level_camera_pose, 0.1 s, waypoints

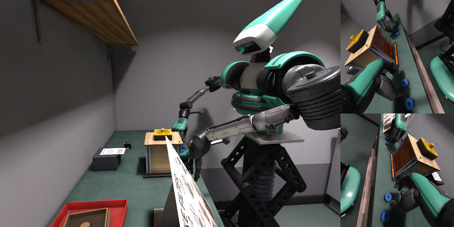R 71 380 1007, 2 100 1, -41 2 -91, 37, tips 15 21 124, 24 73 125, 6 73 125, -10 41 66, -22 39 60. L 92 395 668, 0 100 0, 33 0 -94, 37, tips 15 -21 124, 24 -73 125, 6 -73 125, -10 -40 66, -21 -39 60. Base. Camera 450, 0 21 98, 100 0 0
R518595502502600501459502409037t500500500i500500500m500500500r500500500l500500500 L523599417500600500533500406037t500500500i500500500m500500500r500500500l500500500 B500500500

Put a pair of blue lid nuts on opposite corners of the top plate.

R518599502501600501459502409037m500501500r500500499l501500500 L523599417500600500534500406037i500501500m500501500r500499499
